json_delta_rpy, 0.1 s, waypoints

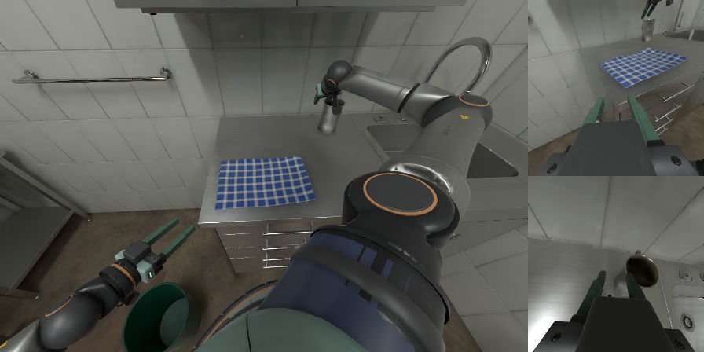R 392 -746 1073, 41 -62 -67, -73 -66 18, 38. L 398 -72 964, 30 -88 -36, -95 -33 1, 44. Head -48 48. Camera 93 -59 1402, 45 -50 -74, -74 -67 0

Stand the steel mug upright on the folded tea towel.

{"right": {"position": {"x": -11.5, "y": -17.1, "z": -5.0}, "rotation": {"roll": 0.4, "pitch": 0.4, "yaw": 0.5}, "grip": 0.59}, "left": {"position": {"x": -0.2, "y": 0.3, "z": 0.3}, "rotation": {"roll": 0.1, "pitch": 0.0, "yaw": 0.8}}, "head": {"pan": 0.3, "tilt": -0.1}}
